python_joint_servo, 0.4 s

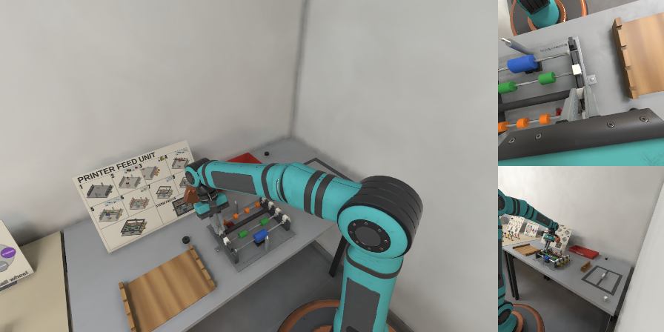R joints 0 4 109 6 91 14, 584 19 79, -39 11 -91, 27 96 0, 13. Camera 143 375 793, 51 -61 -61, -78 -63 -1
arm.servo_j([0.008, 0.064, 1.894, 0.105, 1.587, 0.250])
arm.gripper.move(0.013)

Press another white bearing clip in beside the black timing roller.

arm.servo_j([0.008, 0.072, 1.913, 0.105, 1.559, 0.247])
arm.gripper.move(0.000)
